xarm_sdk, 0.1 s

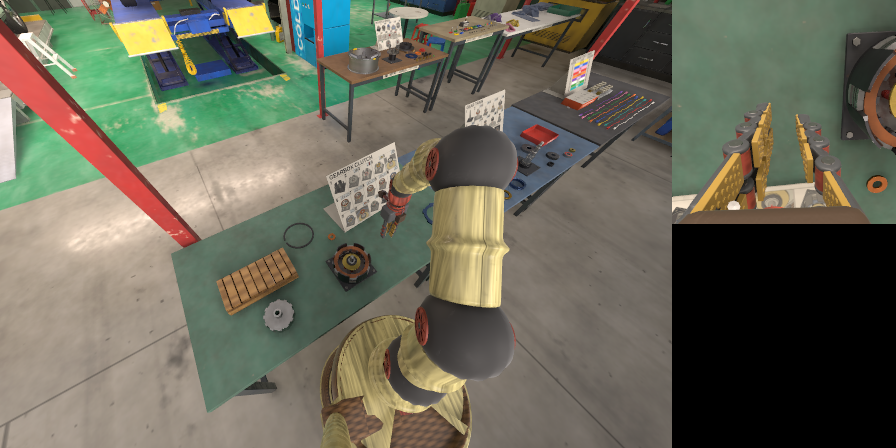R 503 -184 136, 0 1 -100, -28 96 0, 23. Base. Camera 48 168 932, 57 -16 -81, -27 -96 0
arm.set_servo_cartesian([503.1, -183.8, 135.8, 179.7, 0.2, -163.6])
arm.set_gripper_position(150)
base.move(0.0, 0.0, 0.0)

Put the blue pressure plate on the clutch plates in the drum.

arm.set_servo_cartesian([504.9, -195.2, 141.4, 179.7, 0.1, -160.6])
arm.set_gripper_position(246)
base.move(0.0, 0.1, 0.0)
